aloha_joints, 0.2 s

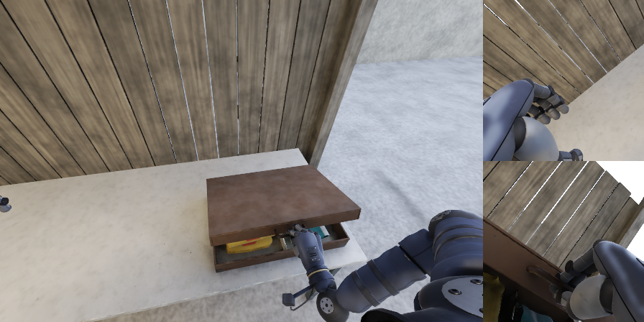R joints 38 57 -118 112 -64 -96 131, 394 -280 211, 77 -9 -63, 62 -7 78, 0, tips 15 43 123, 24 49 125, 5 45 121, -10 42 56, -22 42 51. L joints 76 101 -60 141 72 -56 39, 420 330 534, 26 0 -97, -95 17 -26, 50, tips 15 -15 124, 21 -79 125, 4 -79 125, -13 -79 122, -27 -81 109. Torso joints 907. Base. Head -17 43. Camera 130 -25 844, 70 -22 -68, -30 -96 0
[1.318, 1.755, -1.044, 2.454, 1.255, -0.977, 0.678, 0.52, 0.015, -0.015, 0.124, 0.021, -0.079, 0.125, 0.004, -0.079, 0.125, -0.013, -0.079, 0.122, -0.027, -0.081, 0.109, 0.671, 0.995, -2.068, 1.949, -1.121, -1.682, 2.291, 0.00, 0.015, 0.043, 0.123, 0.024, 0.049, 0.125, 0.005, 0.045, 0.121, -0.010, 0.042, 0.056, -0.022, 0.042, 0.051, 0.907, 0.000, 0.000, 0.000, -0.300, 0.751]

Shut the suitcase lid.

[1.318, 1.760, -1.045, 2.456, 1.256, -0.973, 0.677, 0.52, 0.015, -0.015, 0.124, 0.021, -0.079, 0.125, 0.004, -0.079, 0.125, -0.013, -0.080, 0.122, -0.027, -0.082, 0.109, 0.579, 0.944, -2.025, 1.846, -1.161, -1.701, 2.328, 0.00, 0.017, 0.075, 0.105, 0.017, 0.028, 0.114, 0.005, 0.036, 0.115, -0.011, 0.042, 0.057, -0.021, 0.042, 0.051, 0.907, 0.000, 0.000, 0.000, -0.300, 0.751]
